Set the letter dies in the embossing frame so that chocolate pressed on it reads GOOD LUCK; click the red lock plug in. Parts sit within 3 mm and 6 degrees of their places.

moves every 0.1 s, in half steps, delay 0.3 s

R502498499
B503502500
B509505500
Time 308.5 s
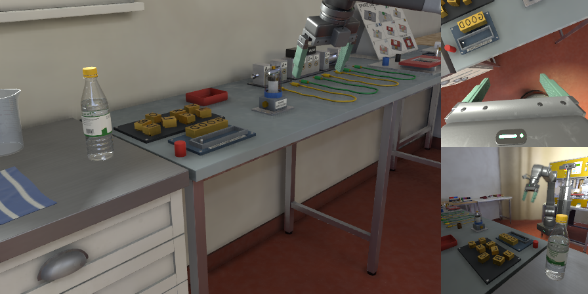C521 R553554507485594532591500542110e634504431

B518511500
B527516500
B535521501
B542525501
B547529500
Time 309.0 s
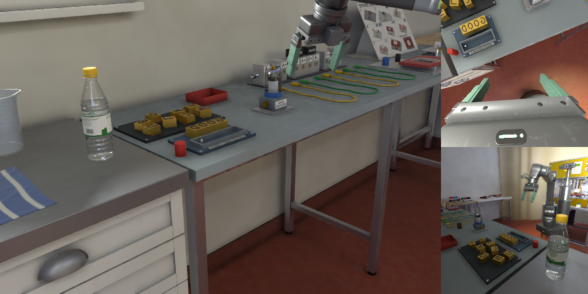C521 R548554510485594532591500542110e631504434

B552532500
B555533501
B556534501
B556534501
B555533501
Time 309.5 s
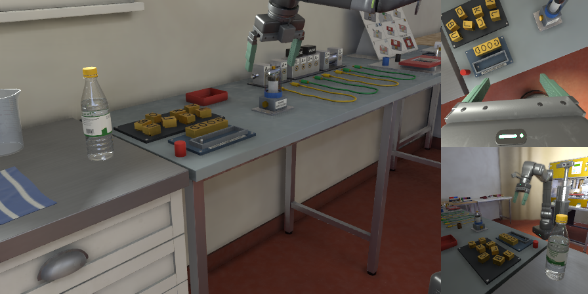C521 R525554529485594532591500542110e609504452

B552531501
B548529500
B542526500
B535521500
B528516501
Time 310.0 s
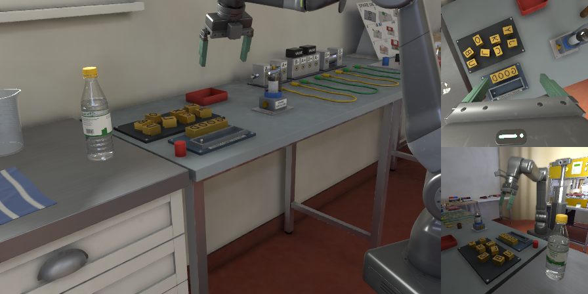C521 R497554551485594532590500543110e581504475

B520512501
R504498499 B511507500
hold
hold
hold
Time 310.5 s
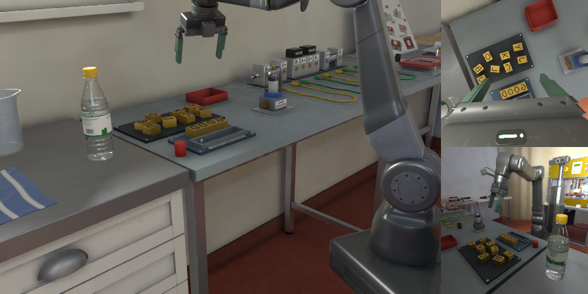C521 R482554563485594532590500543110e565504488

hold
hold
hold
hold
R506500498500506504500
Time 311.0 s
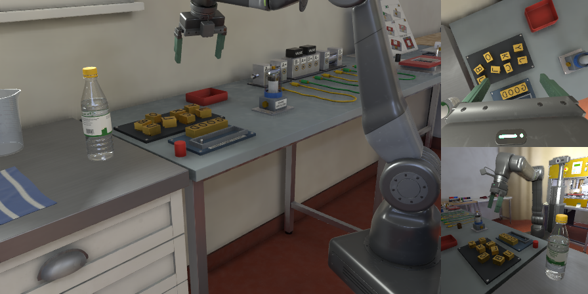C521 R482554563485594532590500543110e564504488

R507500495497516508500
R512500491495528515500
R515504490491540523500
R523504487487554528500
R524506484485564534500
R523506483483566534500
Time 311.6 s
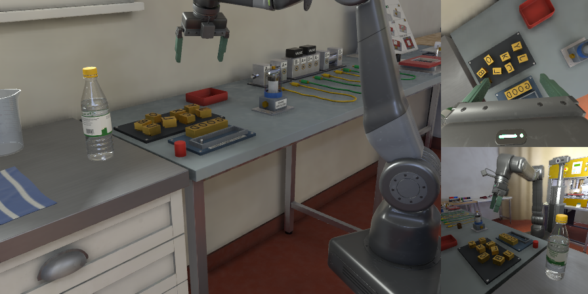C521 R483555562482593532596509527110e566503487

R523506483481566535500
R524506484479566536500
R524506484477566534500
R523506483475566535500
R523506483473566536500
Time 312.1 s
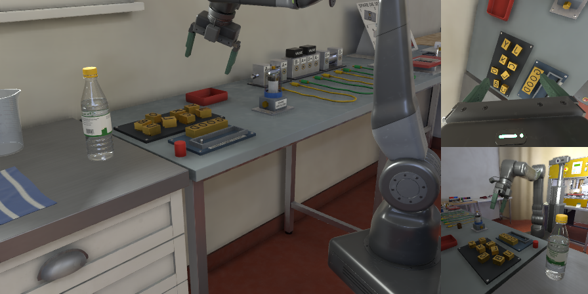C521 R489557558471591531585539466110e577499482

R524506484472564534500
R522506485470564533500
R522506485470564533500
R524506484468562534500
R523506483468562534500
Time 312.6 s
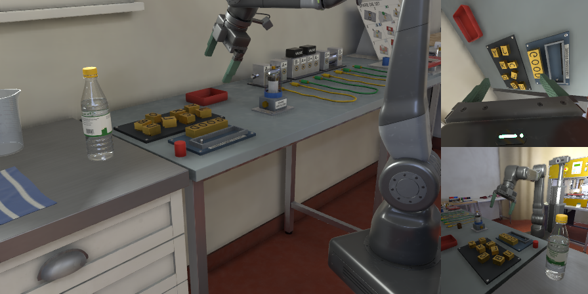C521 R495559553460587531532544416110e587497477

R522506485468560534500
R518506487471552530500
R515504490475542524500
R511502494482528515500
R507502495488516509500
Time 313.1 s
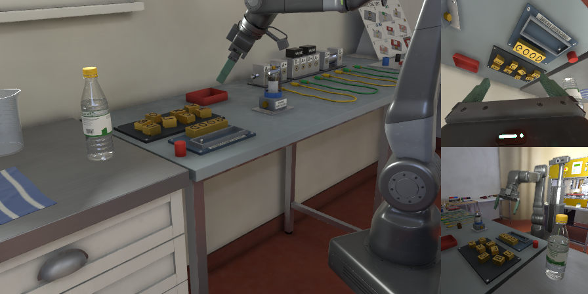C521 R501561549451581531467516407110e597497471

R504500499495508504500
hold
hold
hold
hold
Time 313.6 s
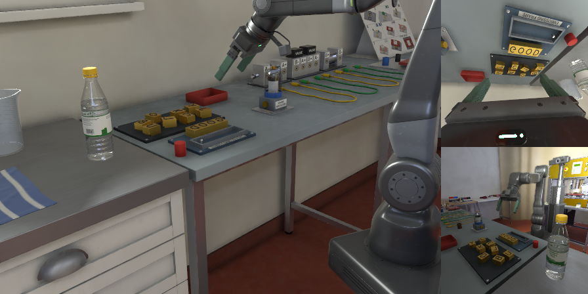C521 R503562548448580532448500415110e601497469

hold
R488498502500506500460
R469498509501514502460
R443506519501524502460
R422518525501536502460
R408540528501542504463
R406558529503544503500
R412574527503542503500
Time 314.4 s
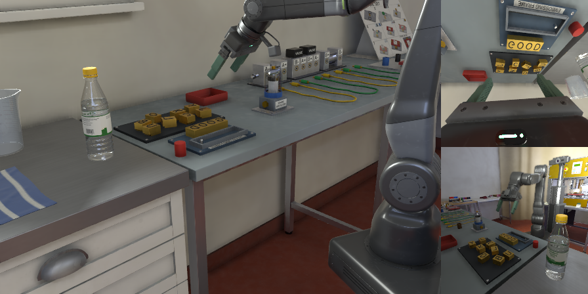C521 R496562550452579537439500421087e595497472

R417582525501540504500
R421578523501540504500
R428568523503538503500
R446546516503528503500
R469522509501516502500
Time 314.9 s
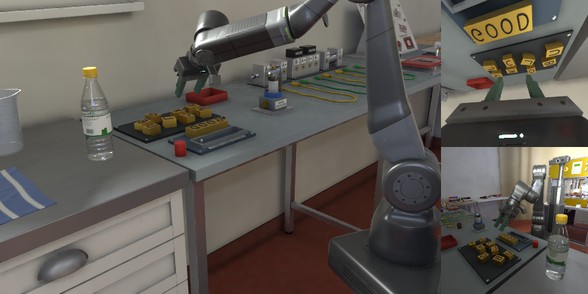C521 R471579558469578555413500451050e564503483

R489506504501506502500
hold
R504498499500500500500
hold
hold
